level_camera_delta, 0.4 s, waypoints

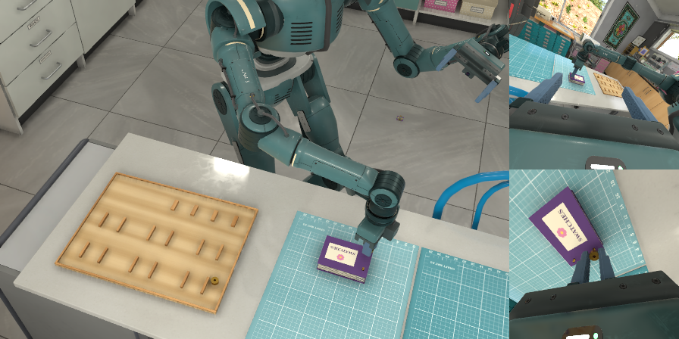R 275 1074 739, -1 100 0, 61 0 79, 17. L 506 848 1069, -65 7 -75, -73 -32 60, 110. Base. Camera 1136, 0 74 67, 100 0 0

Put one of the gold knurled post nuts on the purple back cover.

R498508502500500500493 L500500500 B500500500
